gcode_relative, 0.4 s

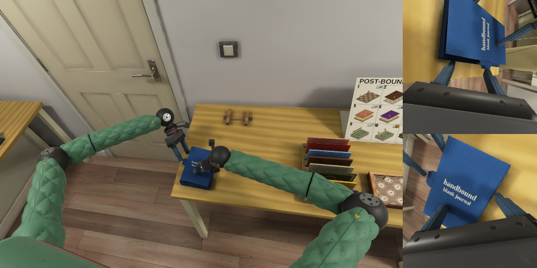R 684 48 50, 17 45 -88, 65 -72 -25, 110. L 729 178 53, -46 -45 -76, -87 7 49, 66. Base. Camera 147 -259 1098, 54 29 -79, 28 -95 -16

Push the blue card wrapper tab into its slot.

T1 G91 G1 X-0.2 Y1.1 Z0.0
T2 G91 G1 X-6.0 Y-5.4 Z-8.0 A0.5 B-12.9 C6.2 S66.4
